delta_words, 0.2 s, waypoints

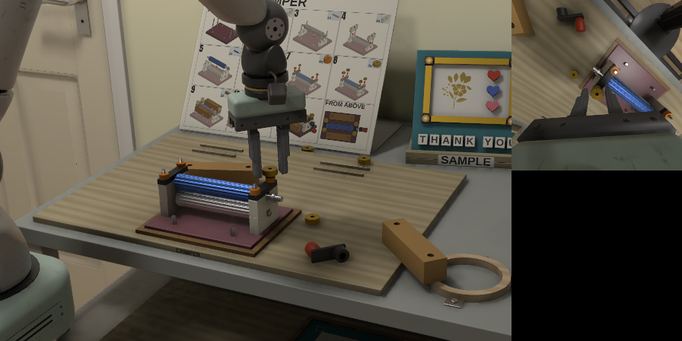R -2 499 1226, 1 100 0, -96 1 -27, 31. Camera 611, -2 38 92, 100 5 0

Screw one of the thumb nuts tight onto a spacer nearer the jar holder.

R right 0 ccw 27
